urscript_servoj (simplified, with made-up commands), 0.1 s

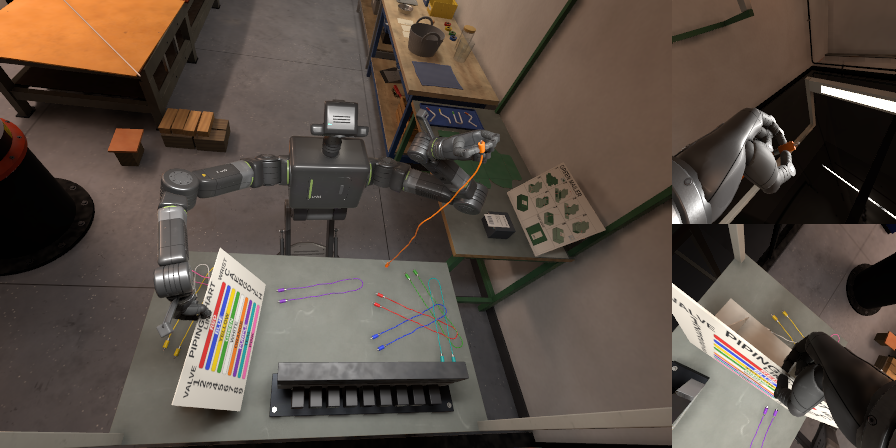R joints 123 50 -117 66 106 -98 108, 521 -397 1156, 6 56 -82, -9 -82 -57, 0, tips 18 36 107, 20 50 106, 6 45 63, -10 43 56, -22 42 51. L joints 110 52 -41 131 5 -97 118, 325 284 1619, 90 -17 41, 5 -87 -48, 2, tips 18 -34 106, 20 -57 108, 6 -46 63, -10 -43 56, -22 -42 51. Torso joints 338. Base. Camera 819 -197 2057, -55 19 -81, 12 98 15
right: servoj([2.1529, 0.8772, -2.0393, 1.1531, 1.8560, -1.7174, 1.8843])
right: rq_move(255)
right: set_thumb([0.018, 0.036, 0.107])
right: set_index([0.020, 0.050, 0.106])
right: set_middle([0.006, 0.045, 0.063])
right: set_ring([-0.010, 0.043, 0.056])
right: set_little([-0.022, 0.042, 0.051])
left: servoj([1.9120, 0.9136, -0.7074, 2.2868, 0.0946, -1.6930, 2.0621])
left: rq_move(248)
left: set_thumb([0.018, -0.034, 0.106])
left: set_index([0.020, -0.057, 0.108])
left: set_middle([0.006, -0.046, 0.063])
left: set_ring([-0.010, -0.043, 0.056])
left: set_little([-0.022, -0.042, 0.051])
set_torso([0.338])
set_base([0.000, 0.000, 0.0000])

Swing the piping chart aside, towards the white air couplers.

right: servoj([2.0894, 0.7615, -2.0189, 0.9936, 1.8749, -1.7150, 1.9051])
right: set_thumb([0.020, 0.051, 0.097])
right: set_index([0.022, 0.038, 0.097])
right: set_little([-0.021, 0.041, 0.052])
left: servoj([1.9111, 0.9148, -0.7067, 2.2871, 0.0950, -1.6912, 2.0626])
left: rq_move(255)
left: set_thumb([0.019, -0.040, 0.103])
left: set_index([0.021, -0.048, 0.103])
left: set_ring([-0.010, -0.043, 0.055])
